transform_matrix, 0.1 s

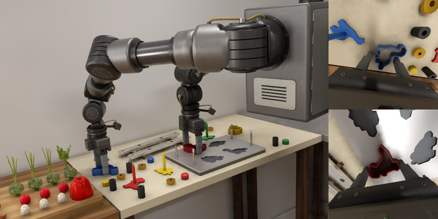R 490 45 872, 0 0 -100, -97 23 0, 82. L 623 366 861, -1 0 -100, -99 17 1, 60. Base. Camera -443 916 1347, 76 -61 -24, -64 -77 -8
right matrix: -0.225 -0.974 0.001 0.490 -0.974 0.225 0.003 0.045 -0.003 0.000 -1.000 0.872; gripper: 0.082
left matrix: -0.170 -0.985 -0.005 0.623 -0.985 0.170 0.001 0.366 0.000 0.005 -1.000 0.861; gripper: 0.060
base: 0.000 0.000 0.000

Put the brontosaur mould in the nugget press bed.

right matrix: -0.226 -0.974 0.001 0.489 -0.974 0.226 0.003 0.046 -0.003 -0.001 -1.000 0.871; gripper: 0.079
left matrix: -0.171 -0.985 0.002 0.622 -0.985 0.171 -0.001 0.366 0.000 -0.002 -1.000 0.862; gripper: 0.037
